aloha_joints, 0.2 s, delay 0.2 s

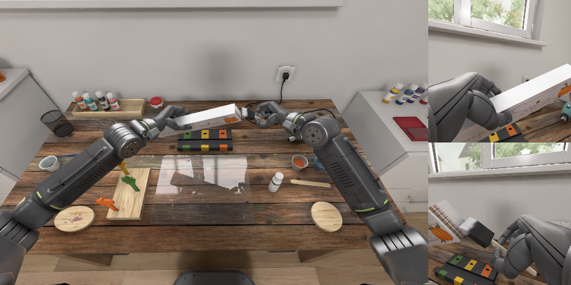R joints 20 35 -20 107 56 -42 32, 569 -130 1004, 21 71 -67, 95 1 31, 0, tips 15 29 90, 16 46 92, 5 38 52, -8 36 47, -18 35 43. L joints 28 44 -41 110 44 -24 58, 554 81 1008, 22 -79 -58, -94 -1 -35, 16, tips 13 -21 105, 17 -57 106, 4 -42 103, -10 -45 102, -24 -47 92. Torso joints 775. Base. Head 0 52. Camera 130 -1 1439, 62 0 -79, 0 -100 0
[0.486, 0.770, -0.718, 1.914, 0.762, -0.422, 1.006, 0.20, 0.013, -0.021, 0.105, 0.017, -0.057, 0.106, 0.004, -0.042, 0.103, -0.010, -0.045, 0.102, -0.024, -0.047, 0.092, 0.350, 0.615, -0.356, 1.867, 0.973, -0.731, 0.560, 0.00, 0.015, 0.029, 0.090, 0.016, 0.046, 0.092, 0.005, 0.038, 0.052, -0.008, 0.036, 0.047, -0.018, 0.035, 0.043, 0.775, 0.000, 0.000, 0.000, 0.001, 0.901]

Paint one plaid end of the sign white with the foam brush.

[0.488, 0.769, -0.719, 1.912, 0.762, -0.423, 1.006, 0.02, 0.013, -0.035, 0.101, 0.017, -0.047, 0.103, 0.004, -0.042, 0.103, -0.010, -0.045, 0.102, -0.023, -0.047, 0.092, 0.326, 0.538, -0.338, 2.092, 0.713, -0.871, 0.797, 0.00, 0.014, 0.033, 0.089, 0.017, 0.041, 0.089, 0.005, 0.038, 0.052, -0.008, 0.036, 0.047, -0.018, 0.035, 0.043, 0.775, 0.000, 0.000, 0.000, 0.001, 0.901]
